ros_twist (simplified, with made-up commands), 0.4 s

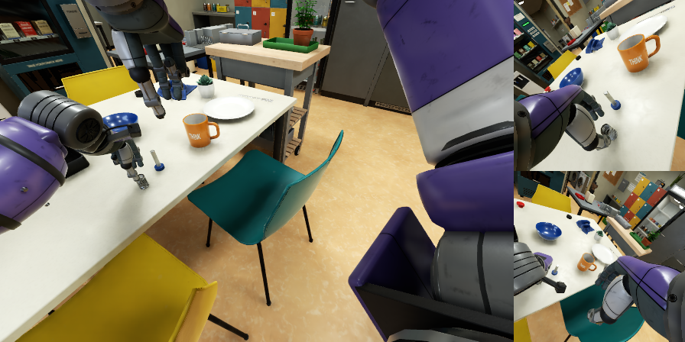R 508 -148 276, 0 0 -100, 76 -65 0, 48, tips 15 15 124, 24 78 125, 6 78 125, -10 40 66. L 674 -69 63, 0 -1 -100, -94 34 0, 37, tips 15 -21 124, 23 -73 126, 7 -73 125, -9 -40 66. Base. Head -42 43. Camera 192 -55 400, 54 -49 -68, -67 -74 0

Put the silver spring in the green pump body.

right_twist: {linear: {x: 0.000, y: 0.000, z: 0.000}, angular: {x: 0.00, y: 0.00, z: 0.00}}
right_gripper: {position: 0.048}
right_thumb: {thumb_x: 0.000, thumb_y: 0.000, thumb_z: 0.000}
right_index: {index_x: 0.000, index_y: 0.000, index_z: 0.000}
right_middle: {middle_x: 0.000, middle_y: 0.000, middle_z: 0.000}
right_ring: {ring_x: 0.000, ring_y: 0.000, ring_z: 0.000}
left_twist: {linear: {x: 0.000, y: 0.001, z: -0.051}, angular: {x: 0.00, y: 0.00, z: 0.00}}
left_gripper: {position: 0.027}
left_thumb: {thumb_x: 0.000, thumb_y: -0.017, thumb_z: -0.004}
left_index: {index_x: 0.000, index_y: 0.010, index_z: -0.001}
left_middle: {middle_x: -0.001, middle_y: 0.011, middle_z: -0.002}
left_ring: {ring_x: -0.002, ring_y: 0.000, ring_z: -0.006}
cmd_vel: {linear: {x: 0.000, y: 0.000}, angular: {z: 0.000}}
head: {pan: 0.00, tilt: 0.00}
